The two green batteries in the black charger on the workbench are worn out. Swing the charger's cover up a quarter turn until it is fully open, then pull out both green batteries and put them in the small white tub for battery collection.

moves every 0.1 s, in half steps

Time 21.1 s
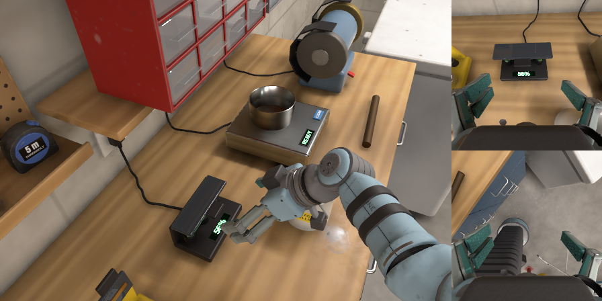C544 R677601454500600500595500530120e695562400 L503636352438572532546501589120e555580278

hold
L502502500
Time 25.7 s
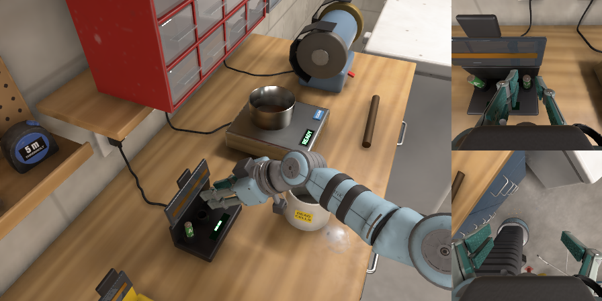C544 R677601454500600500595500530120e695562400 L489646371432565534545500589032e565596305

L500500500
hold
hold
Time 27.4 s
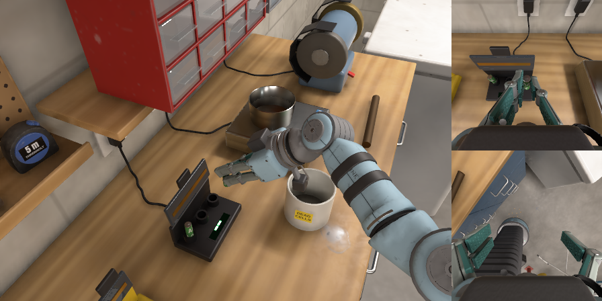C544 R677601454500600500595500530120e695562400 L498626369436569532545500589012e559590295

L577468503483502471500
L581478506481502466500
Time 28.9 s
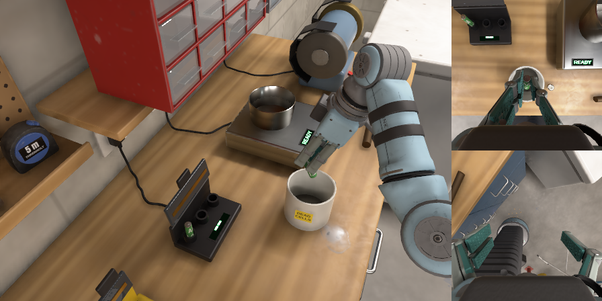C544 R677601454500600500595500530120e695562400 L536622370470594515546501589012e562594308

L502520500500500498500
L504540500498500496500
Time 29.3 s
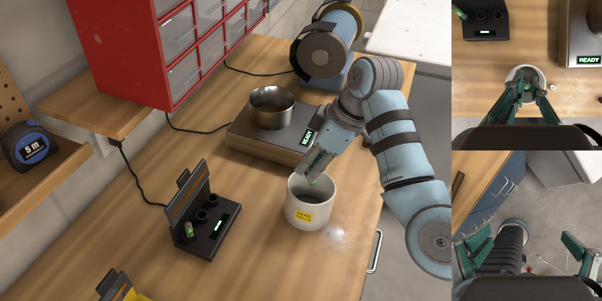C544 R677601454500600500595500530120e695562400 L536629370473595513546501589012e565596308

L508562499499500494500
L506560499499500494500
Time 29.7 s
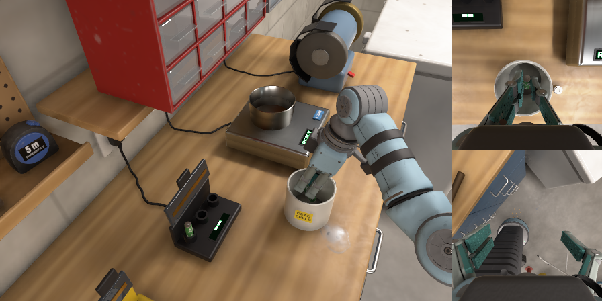C544 R677601454500600500595500530120e695562400 L537643370478597512546500589012e569600308

L500532498500500498500
L502524498
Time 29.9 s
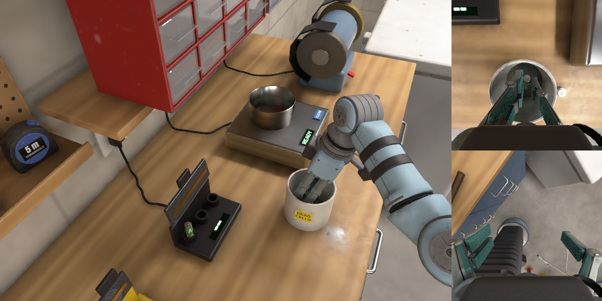C544 R677601454500600500595500530120e695562400 L537646370479597512546500589012e570601308

L502514500
L500508500500500500510
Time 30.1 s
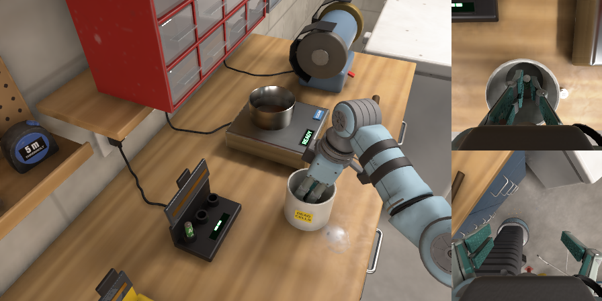C544 R677601454500600500595500530120e695562400 L537648370479597512546499589012e571601307

L500502500500500500508
hold
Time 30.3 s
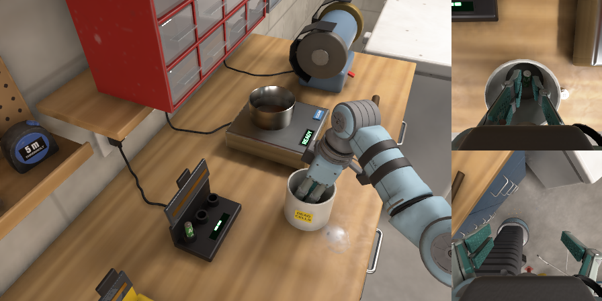C544 R677601454500600500595500530120e695562400 L537649370479597512546499589021e571601308

hold
hold
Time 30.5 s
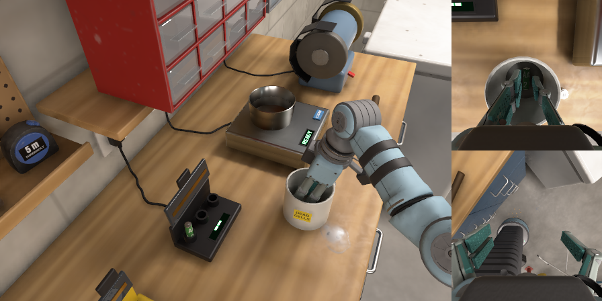C544 R677601454500600500595500530120e695562400 L537649370479597512546499589021e571601308

hold
L500482500
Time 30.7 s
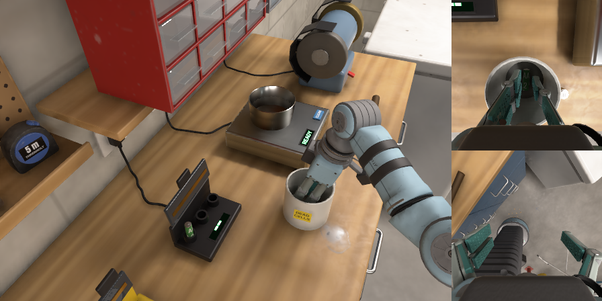C544 R677601454500600500595500530120e695562400 L537649370479597512546499589021e571601308

L500460500502500502500
L500436500502500504500
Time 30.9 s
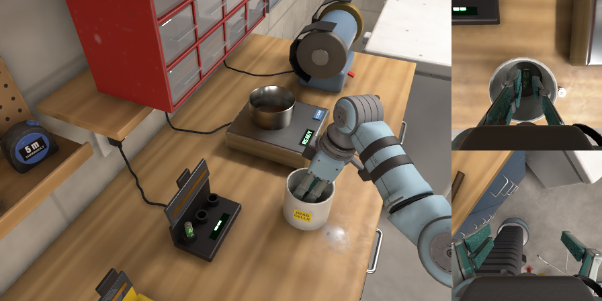C544 R677601454500600500595500530120e695562400 L537644370478597513546499589021e569600307

L498420498501500506500
L492412497501500508500
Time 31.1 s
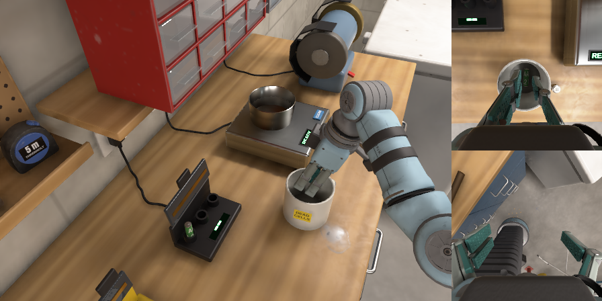C544 R677601454500600500595500530120e695562400 L537636370475596513546499589021e567598307

L481416494503500512503
L454446478506496516500
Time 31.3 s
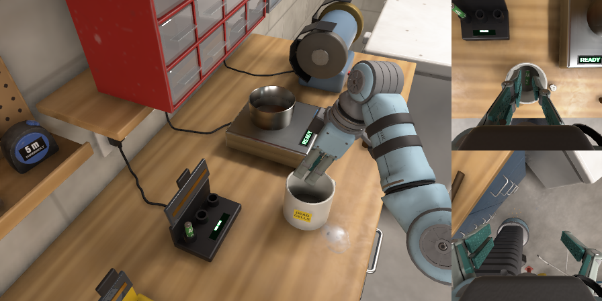C544 R677601454500600500595500530120e695562400 L535626369471595515546500589021e563595306

L428478461508494521504
L415500450510494523500
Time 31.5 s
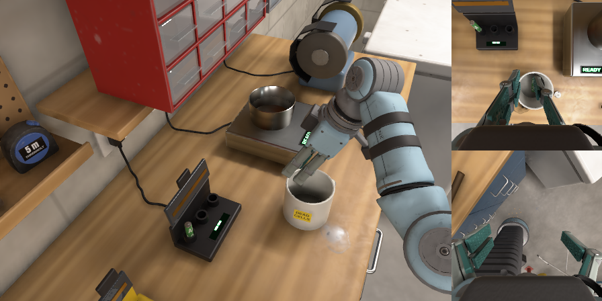C544 R677601454500600500595500530120e695562400 L528624366463592517544501590025e558590299

L413510448510494523503
L415512448510492523500
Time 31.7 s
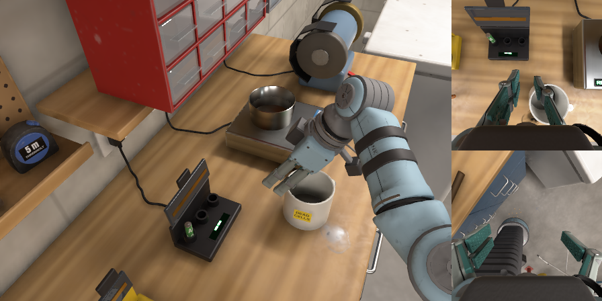C544 R677601454500600500595500530120e695562400 L518625360456587519542501591028e554584290

L415512448512492525500
L415512448512494525500
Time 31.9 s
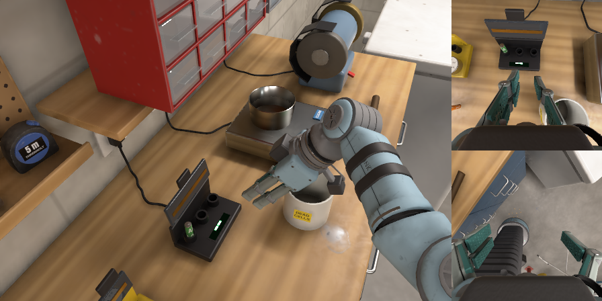C544 R677601454500600500595500530120e695562400 L508627354447582522539501592028e552576283

L419512452510494523504
L428516459508494519500
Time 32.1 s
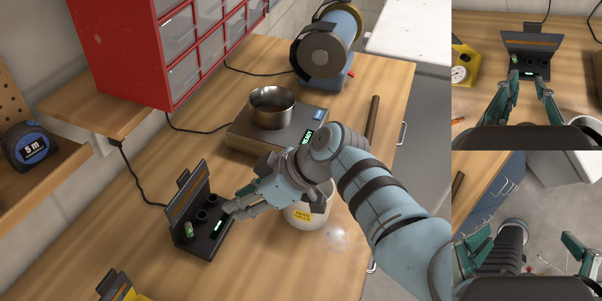C544 R677601454500600500595500530120e695562400 L499628349440576524537500593033e550570279

L441518470506494516500
L462518484
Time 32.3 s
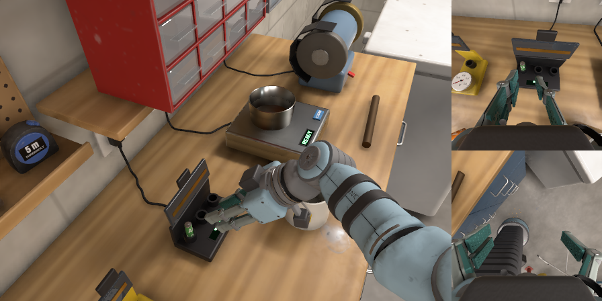C544 R677601454500600500595500530120e695562400 L492631346435572524535500594032e550571278

L482516496
L492512501500500502500
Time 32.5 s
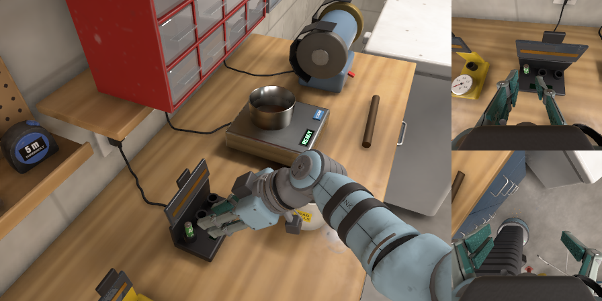C544 R677601454500600500595500530120e695562400 L490633345435572524535500594032e551574279

L496506500
L498502500
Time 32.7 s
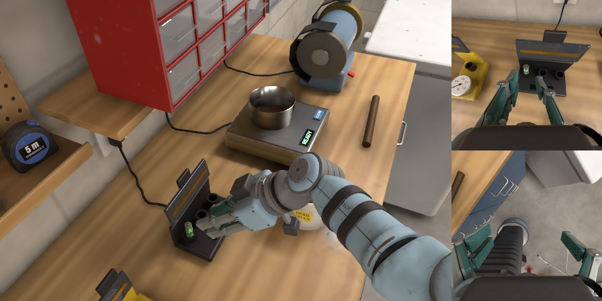C544 R677601454500600500595500530120e695562400 L489633345434571524535500594032e552575279

hold
hold
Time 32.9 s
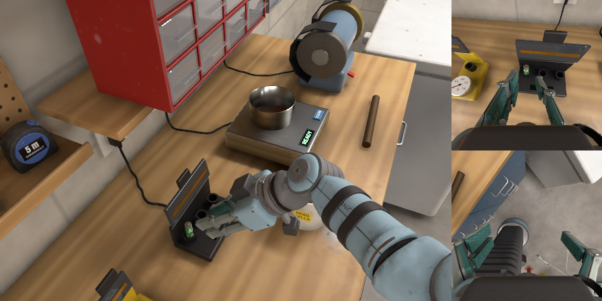C544 R677601454500600500595500530120e695562400 L489633345434571524535500594032e552575279

L488510503502498502500
L477522508
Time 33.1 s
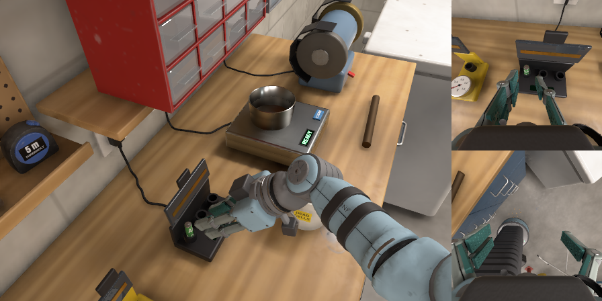C544 R677601454500600500595500530120e695562400 L488634345434571524534500594032e553577280

L469530511
L463536514500498502500
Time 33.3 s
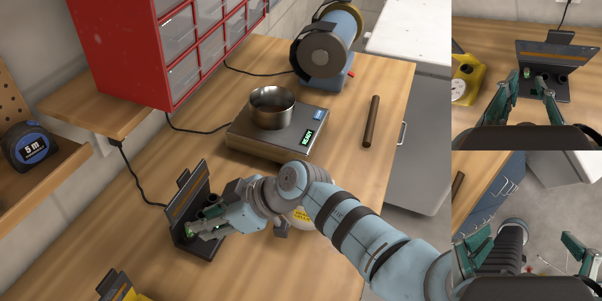C544 R677601454500600500595500530120e695562400 L484638347434571524534499594032e555582284

L467536513
L475530510
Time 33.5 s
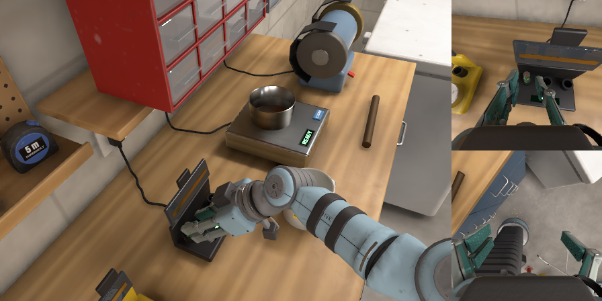C544 R677601454500600500595500530120e695562400 L480642348434571524533499594032e556586290

L482522506
L490514503
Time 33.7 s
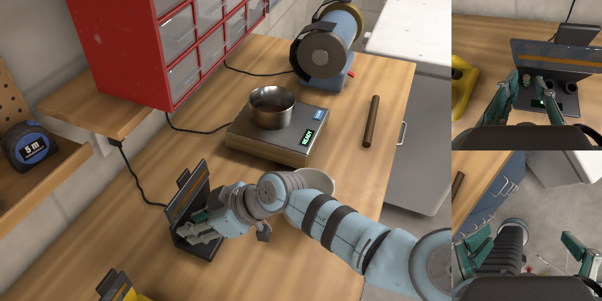C544 R677601454500600500595500530120e695562400 L478645349433571524533499594032e557588294

L494506501
L496504500
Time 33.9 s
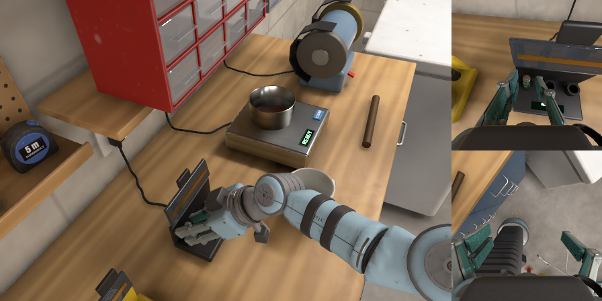C544 R677601454500600500595500530120e695562400 L477646349433570524533500594032e558589295

hold
hold
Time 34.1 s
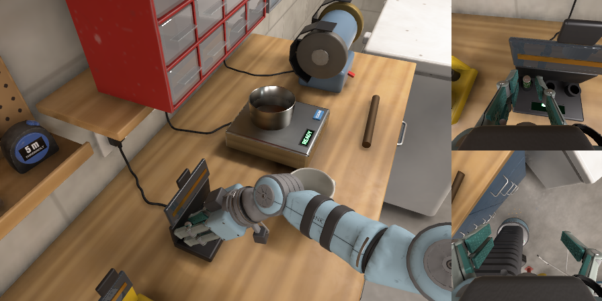C544 R677601454500600500595500530120e695562400 L477646350433570524533500594032e558589296

hold
L500500500500500500468
hold
